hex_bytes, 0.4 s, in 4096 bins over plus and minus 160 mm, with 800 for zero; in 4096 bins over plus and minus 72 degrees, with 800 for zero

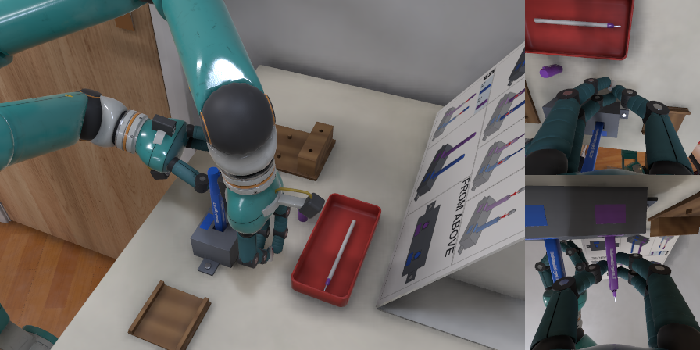R -52 557 543, 93 25 -27, 28 0 96, 8, tips 0 -13 145, 12 12 146, -12 11 146. L -14 585 426, 9 99 5, -39 8 -92, 0, tips 0 9 145, 12 -10 147, -12 -1 143. Camera 638, -2 72 69, 100 3 0

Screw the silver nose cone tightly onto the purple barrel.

800800800800800800FFF8008008008008008008008008008317BB4C882B7D0549FFF800800800800800800800800800
